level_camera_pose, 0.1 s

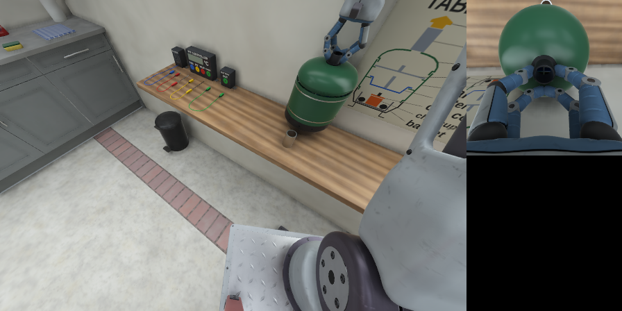R 340 240 564, 0 100 0, -81 0 59, 27, tips 19 -21 146, 18 22 147, -18 5 141, -18 -5 141. Camera 559, 0 82 57, 100 0 0
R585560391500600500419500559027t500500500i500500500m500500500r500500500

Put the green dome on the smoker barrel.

R585561391500600500419500559012t500524490i500466484m500486492r500514492
